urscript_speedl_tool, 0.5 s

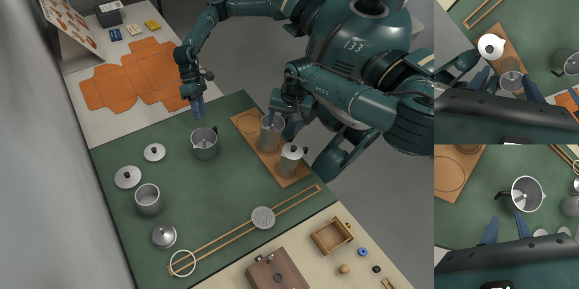R -60 782 685, 22 84 -50, -38 -40 -84, 35. L 204 686 557, -1 100 0, -96 -1 29, 70. Base. Camera 1674, 0 82 58, 100 0 0

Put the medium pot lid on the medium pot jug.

speedl(in_tool([-0.201, 0.189, 0.019, 0.62, -0.66, -0.88]), a=5) # right
rq_move(173) # right
speedl(in_tool([0.073, -0.044, -0.021, 0.02, 0.00, -1.81]), a=5) # left
rq_move(94) # left
set_base([0.000, 0.000, 0.000])
